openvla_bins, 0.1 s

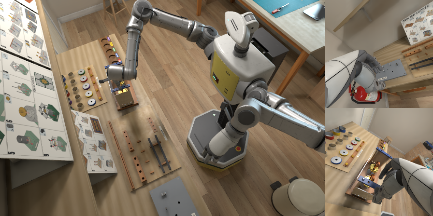R -260 -138 1267, 7 59 81, -24 -77 58, 17, tips 16 28 122, 17 74 123, 7 47 80, -11 44 71. L 198 177 820, 8 51 85, 76 -59 28, 35, tips 14 -25 134, 26 -77 136, 7 -77 135, -11 -43 71. Base. Camera 2061, -8 -51 -85

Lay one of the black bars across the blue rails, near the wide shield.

128 128 125 128 128 128 42 128 128 128 128 128 128 128 128 128 128 128 128 128 128 128 128 128 128 86 128 128 128 128 128 128 128 128 128 128 128 128 128 128 128
